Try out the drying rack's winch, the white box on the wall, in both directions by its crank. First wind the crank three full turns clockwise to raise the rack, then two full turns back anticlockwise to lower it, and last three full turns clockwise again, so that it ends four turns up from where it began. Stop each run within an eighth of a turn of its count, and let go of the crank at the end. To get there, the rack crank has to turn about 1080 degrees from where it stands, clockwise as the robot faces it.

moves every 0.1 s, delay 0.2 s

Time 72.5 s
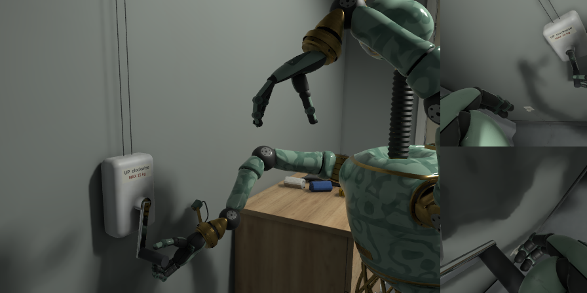C509 R464587421425475438468595500039t513519605i520567588m504571594e534543480 L529509390500600500598500519081t513510603i518411604m503411605e586501370

R489492484
R491492483499502502500
R492492483497502503500
R492488481495502505500
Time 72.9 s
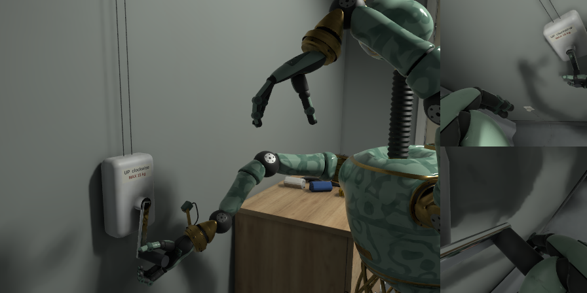C509 R457585414424476440468595502038t513519605i520567588m504571594e534545470 L529509389500600500598500519081t513510603i518411604m503411605e586501370

R491482476493503506500
R492475473492503507500
R495464476492501506500
R500453484492500505500
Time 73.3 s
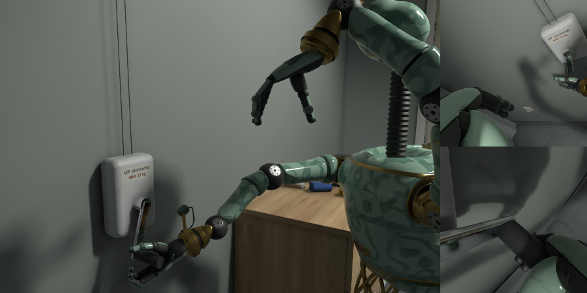C509 R454582409424466444462592495038t513519605i520567588m504571594e536553461 L528509392500600499598500519081t513510603i518411604m503411605e586502369

R504443493492501505500
R507438502491501505500
R509438511490500505500
R508443516488500506500
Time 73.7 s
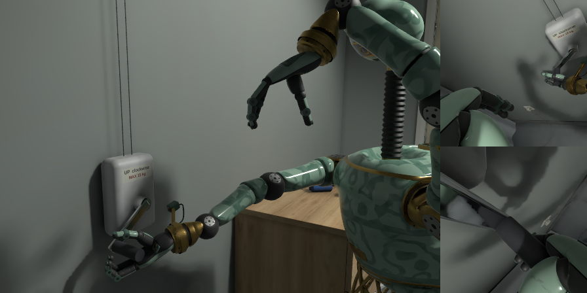C509 R449567398430450449452586482038t513519605i520567588m504571594e538554455 L527509388501600500598499520081t513510603i518411604m503411605e588501368

R507448518487501507500
R511450524486501509500
R516451530486501511500e494485523
R518446534487500511500e497482521
